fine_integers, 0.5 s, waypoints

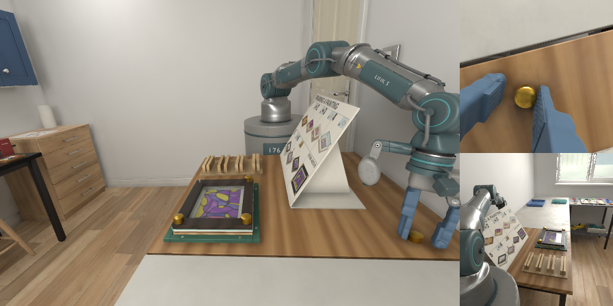R 769 213 14, 9 -14 -99, -51 -85 8, 38. Base. Camera 1190 -93 352, -94 -13 -32, -11 99 -8
76897,21282,1407,29118,-7968,1835,3772,0,0,0

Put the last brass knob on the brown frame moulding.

76888,21345,1256,29132,-7965,1844,2872,14,-2,0
